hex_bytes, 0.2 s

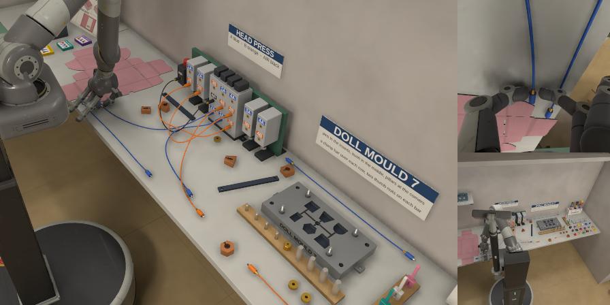R -458 1102 1509, -21 97 9, -69 -9 -72, 16, tips 0 -21 157, 30 124 157, 0 19 160, -30 124 158. Base. Camera 1107, 4 66 75, 100 -6 0

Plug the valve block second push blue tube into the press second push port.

8027F9808800800800E2A8008008008008087F38008008008008087F4800800800
